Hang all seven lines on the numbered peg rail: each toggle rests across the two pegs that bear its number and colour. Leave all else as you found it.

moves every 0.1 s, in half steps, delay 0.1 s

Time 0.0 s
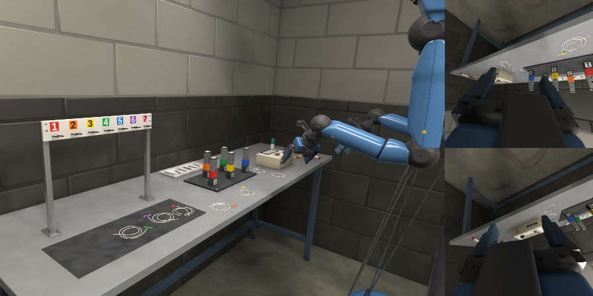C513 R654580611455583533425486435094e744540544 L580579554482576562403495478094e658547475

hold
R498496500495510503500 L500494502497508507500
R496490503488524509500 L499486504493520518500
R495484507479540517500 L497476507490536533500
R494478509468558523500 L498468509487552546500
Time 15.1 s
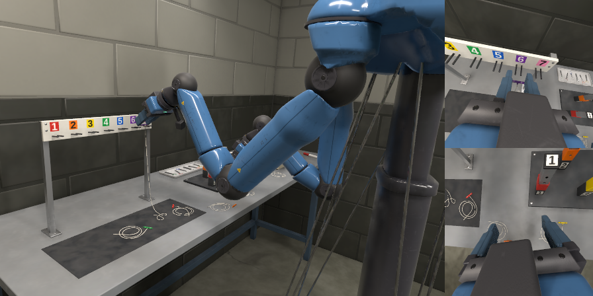C513 R510588535451585521539500592094e597587498 L432538500433556548559500581029e510566438

hold
hold
hold
hold
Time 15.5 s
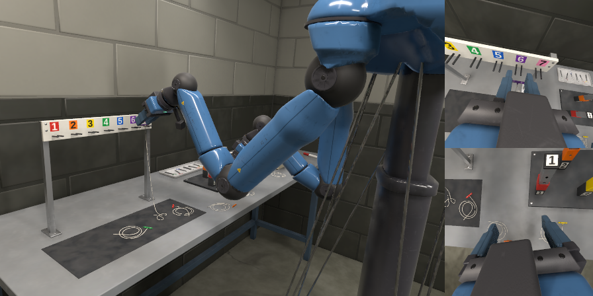C513 R510588535451585521539500592094e597587498 L432538500433556548559500581029e510566438

hold
hold
hold
hold
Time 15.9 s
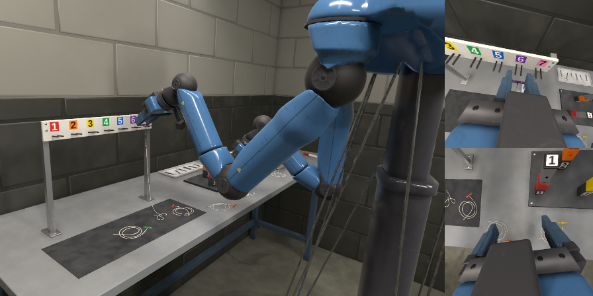C513 R510588535451585521539500592094e597587498 L432538500433556548559500581029e510566438

hold
hold
hold
hold
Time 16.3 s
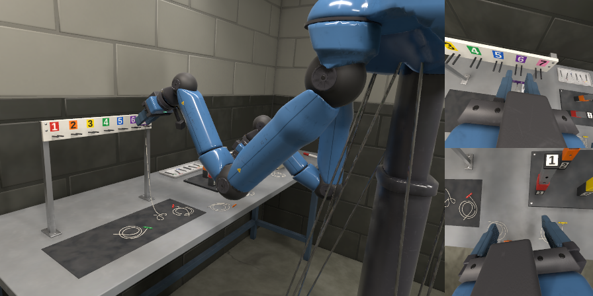C513 R510588535451585521539500592094e597587498 L432538500433556548559500581029e510566438

L498500502
L484502512
L472506520
L470508521
L477506515
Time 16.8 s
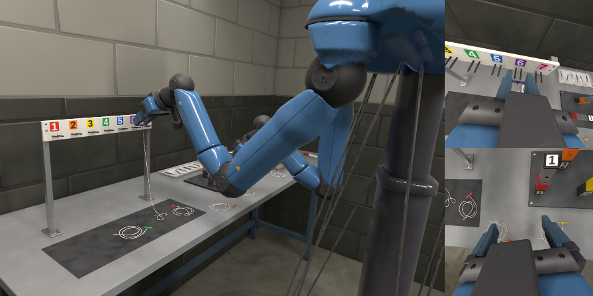C513 R510588535451585521539500592094e597587498 L428538503433557548559500581029e508564439

L488504509
L496504503502500502514
L500502500
L500500500500500500500
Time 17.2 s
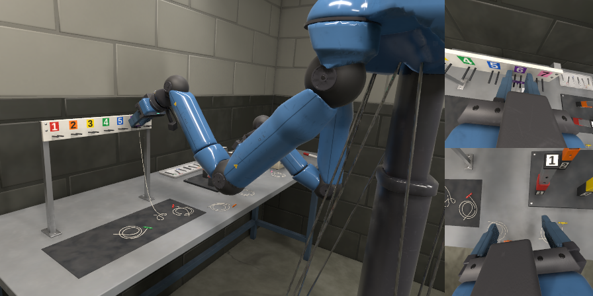C513 R510588536451585521539500592094e597587498 L425540505433556549559500581029e507563439

hold
hold
hold
hold
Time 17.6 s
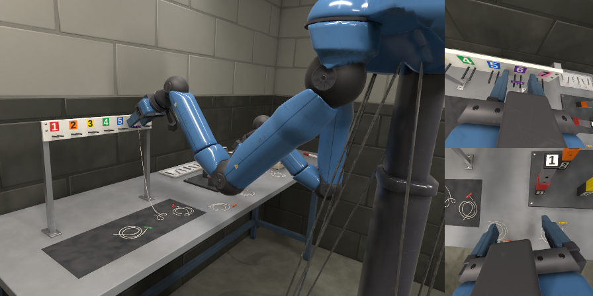C513 R510588535451585521539500592094e597587498 L425540505433556549559500581043e507563439

hold
hold
hold
hold
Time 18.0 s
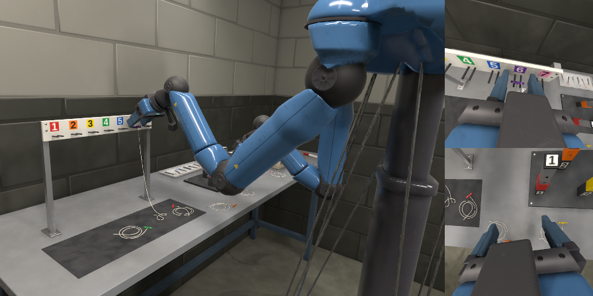C513 R510588535451585521539500592094e597587498 L425540505433556549559500581043e507563439

hold
hold
L516498488
L534500475500502500500
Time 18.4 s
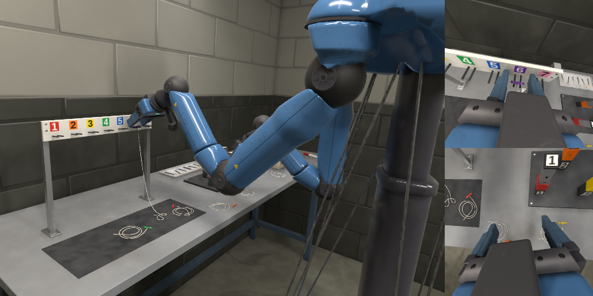C513 R510588535451585521539500592094e597587498 L425540505433556549559500581043e507563439

L544512458497510496500
L545526444492518491500
L538542437489524488500
L530552439489528486500
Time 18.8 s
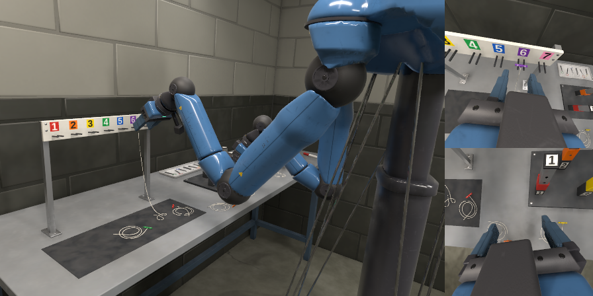C513 R510588536451585521539500592094e597587498 L433543496438559551564500577043e511568433

L527556441487532486500
L525556444485532489500
L523556444485530489500
L520556447485530489500
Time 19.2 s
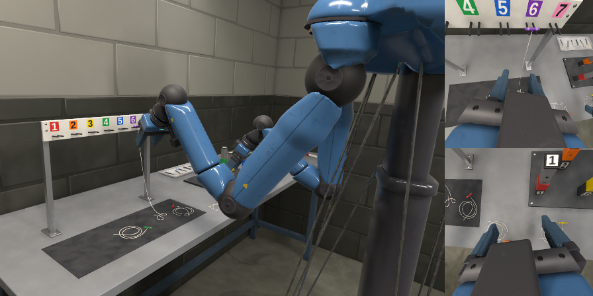C513 R510588535451585521539500592094e597587498 L439554483456569557580501560043e512573423

L517560454486532491500
L512562461486532493500
L508566468487532495500
L505568474489534496500
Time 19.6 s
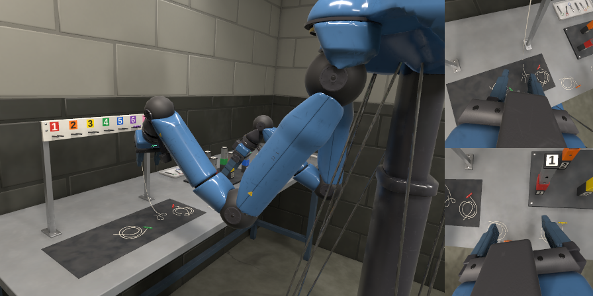C513 R510588535451585521539500592094e597587498 L443566474472577558591500542043e513575416

L503568477489534496500
L503568477489532496500
L503570477489532498500
L503572477488532500500
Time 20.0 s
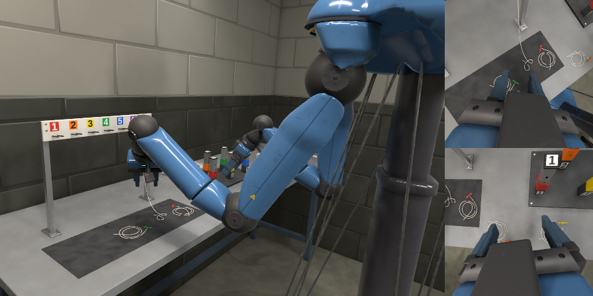C513 R510588535451585521539500592094e597587498 L444583467492583555599500515043e513576413

L501572477488532500500
L502570481490530500500
L503562487490526500500
L504552491492520502500
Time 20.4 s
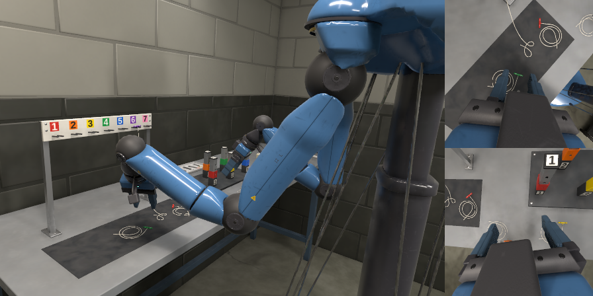C513 R510588535451585521539500592094e597587498 L444599463505587549600500490043e513576412

L504536497496512501500
L502522502498506500500
hold
hold
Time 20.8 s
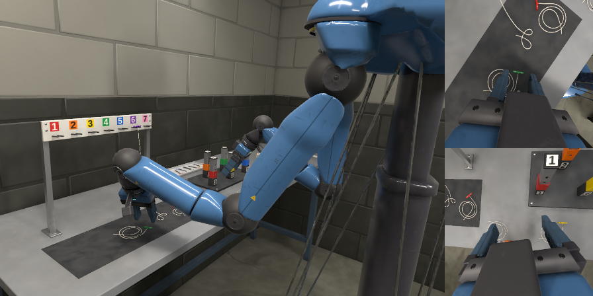C513 R510588535451585521539500592094e597587498 L445607462509589545598500480043e513576412

L500500500
hold
L500502502
L503512514
L507524525
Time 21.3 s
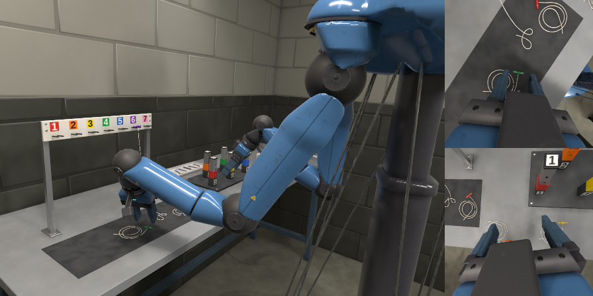C513 R510588535451585521539500592094e597587498 L445608462509589545598500480043e513576412

L506532521
L503532514
L501522506
L500512502
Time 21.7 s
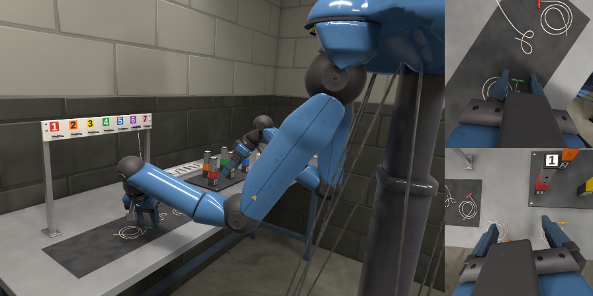C513 R510588536451585521539500592094e597587498 L446614466509589545598500480043e514577413

L500504500
hold
L500502500498500500500
L500502500498500500481
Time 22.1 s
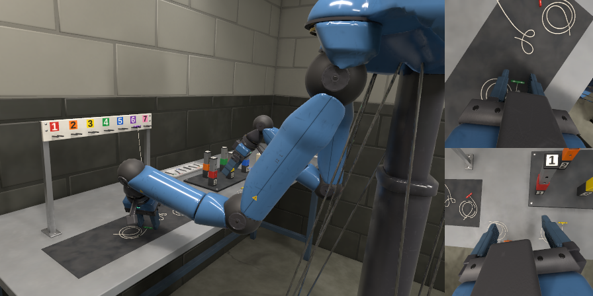C513 R510588535451585521539500592094e597587498 L446616467509589545598500480043e515577413

hold
hold
hold
hold
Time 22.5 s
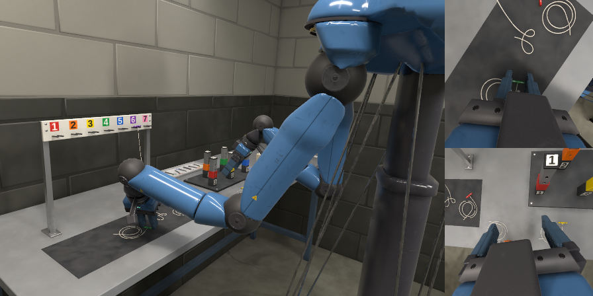C513 R510588535451585521539500592094e597587498 L446616467509589544598500480029e514577414

hold
L500502500500500500494
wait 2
L498482500502494500500
L496460501504488499500
L492438502506482499500
L489424504510474498500
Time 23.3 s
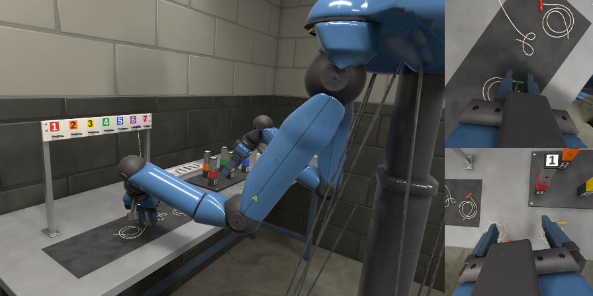C513 R510588535452585521539500592094e597587498 L445612467507589546599500484029e515577413

L485420505510470500500
L485422505510468500500
L485422505510468500500
L484422503513468501500
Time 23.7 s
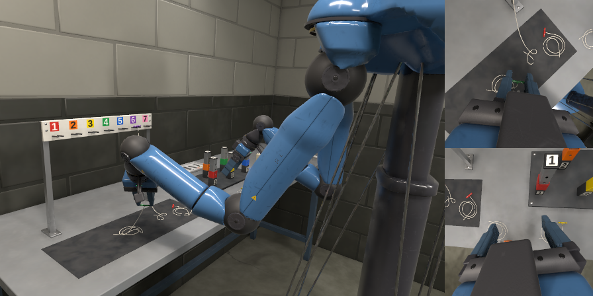C513 R510588535451585521539500592094e597587498 L443597467498586551600500503029e514577413

L484424503513468503500
L483426506511468504500
L479428508511468504500
L473430510513468503500
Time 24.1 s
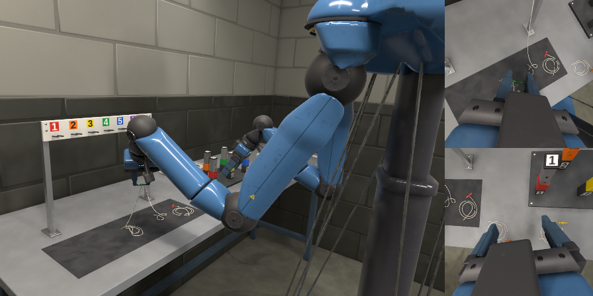C513 R510588535451585521539500592094e597587498 L439578468482580557595500531029e512576413

L469434510513470505500
L468436511514470509500
L466436513514470509500
L464436514514470509500
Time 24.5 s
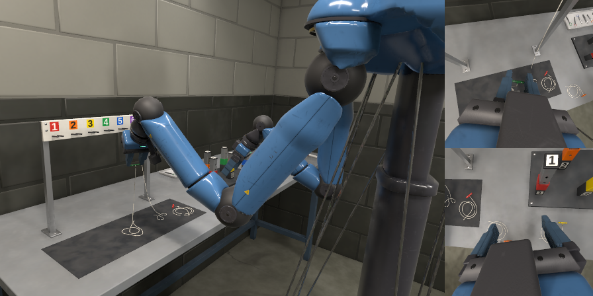C513 R510588535451585521539500592094e597587498 L432563471465573558585500552029e509574416

L462436514513470512500
L462438514513470514500
L461438516511472514500
L461442516511474512500
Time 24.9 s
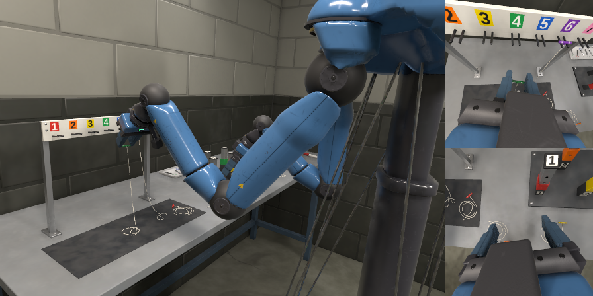C513 R510588535451585521539500592094e597587498 L424549474446564555571500570029e506570420

L466450515508480509500
L476464511506486507500
L487480507
hold
